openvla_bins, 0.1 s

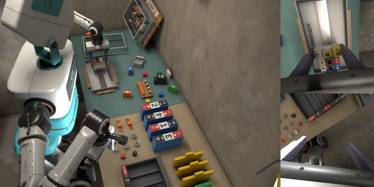R -145 258 992, -6 66 75, -40 67 -63, 128. L -253 -179 1618, -5 66 75, -95 19 -24, 75. Base. Camera 1187, 6 -66 -75

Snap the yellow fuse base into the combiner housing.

128 128 128 128 128 128 255 128 133 134 128 128 128 132 128 128 128
